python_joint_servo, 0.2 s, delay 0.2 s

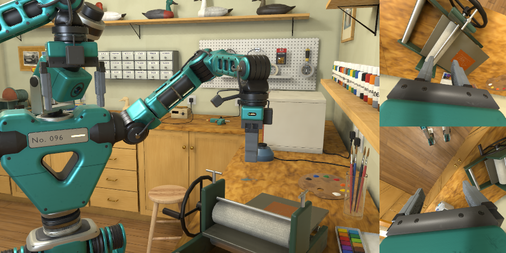R joints 132 8 -80 73 129 -113 77, 347 9 1315, 0 0 -100, 0 100 0, 94. L joints -22 134 21 85 -50 88 -120, 438 403 1172, 0 0 -100, -76 65 0, 44. Torso joints 221. Camera 1089 -110 1409, -87 46 -20, 47 89 0
right.servo_j([2.306, 0.131, -1.403, 1.272, 2.245, -1.979, 1.349])
right.gripper.move(0.094)
left.servo_j([-0.380, 2.331, 0.368, 1.480, -0.867, 1.530, -2.096])
left.gripper.move(0.044)
torso.move(0.221)

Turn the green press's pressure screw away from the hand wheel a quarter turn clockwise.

right.servo_j([2.306, 0.132, -1.403, 1.272, 2.245, -1.979, 1.350])
left.servo_j([-0.650, 2.413, 0.497, 1.111, -0.858, 1.579, -1.948])
